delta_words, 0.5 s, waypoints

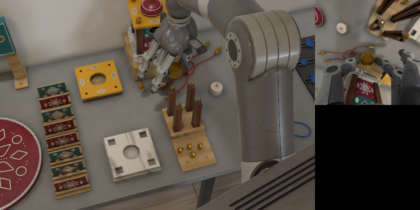R 56 991 833, -2 100 -1, -78 -2 -62, 38, tips 0 -32 175, 30 95 176, 0 29 178, -30 95 176. Base. Camera 1931, 1 82 57, 100 -1 0

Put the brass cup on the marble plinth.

R left 89 down 11 near 110 ccw 3 close 16t500512497i500500500m500483495r500500500 B500500500
